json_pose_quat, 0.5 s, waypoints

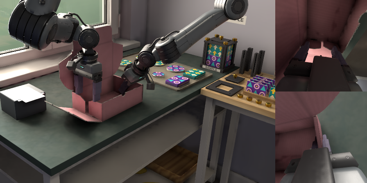R 243 -112 776, 56 1 -83, 2 -100 0, 13. L 226 102 829, 2 1 -100, -100 -3 -2, 78. Base. Camera -605 844 1330, 58 -71 -40, -76 -64 4
{"right": {"position": [0.243, -0.112, 0.776], "rotation": [0.003, -0.956, -0.009, -0.294], "gripper": 0.013}, "left": {"position": [0.226, 0.102, 0.829], "rotation": [0.008, -0.716, 0.698, -0.003], "gripper": 0.078}, "base": [0.000, 0.000, 0.000]}

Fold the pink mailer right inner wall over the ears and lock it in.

{"right": {"position": [0.243, -0.113, 0.766], "rotation": [0.002, -0.954, -0.011, -0.300], "gripper": 0.007}, "left": {"position": [0.217, 0.112, 0.837], "rotation": [-0.001, -0.713, 0.701, -0.002], "gripper": 0.052}}
